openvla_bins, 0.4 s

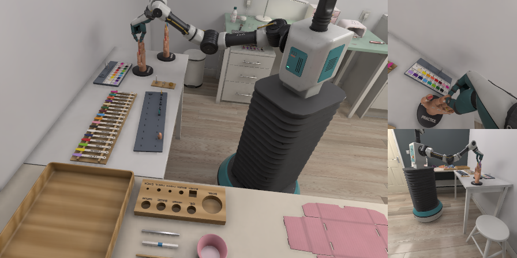R -293 -480 1296, -10 72 69, -98 -20 6, 0, tips 17 38 124, 17 57 125, 7 45 63, -10 43 56, -22 42 51. Base. Camera 1516, 8 -74 -66

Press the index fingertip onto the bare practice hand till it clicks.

128 128 128 128 128 128 12 128 120 130 127 137 130 128 128 128 128 128 128 128 128 128 128 128 128
